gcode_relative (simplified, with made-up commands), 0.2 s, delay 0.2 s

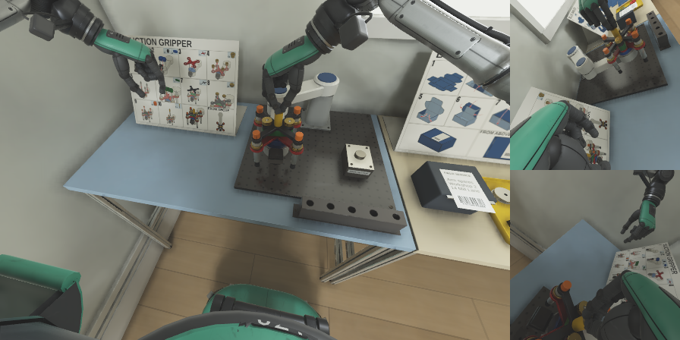R 510 40 225, 0 1 -100, 0 100 1, 0, tips 15 39 124, 24 48 125, 6 48 124, -10 41 61, -21 40 56. L 541 378 217, 0 0 -100, -45 89 0, 21, tips 15 -22 124, 15 -72 126, 6 -43 74, -10 -40 66, -22 -39 60. Base. Head 11 45. Camera 139 16 478, 59 14 -80, 19 -98 -3

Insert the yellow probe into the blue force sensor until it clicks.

T1 G91 G1 X-0.5 Y0.5 Z2.1 A0.0 B0.0 C0.0 S0.6
T1 M100 (thumb) 0.7 2.9 -0.7
T1 M100 (middle) -0.7 -1.6 -0.7
T1 M100 (ring) 0.2 1.1 -2.0
T1 M100 (little) -0.4 1.3 -1.6
T2 G91 G1 X0.0 Y0.0 Z0.0 A0.0 B0.0 C0.0 S20.7
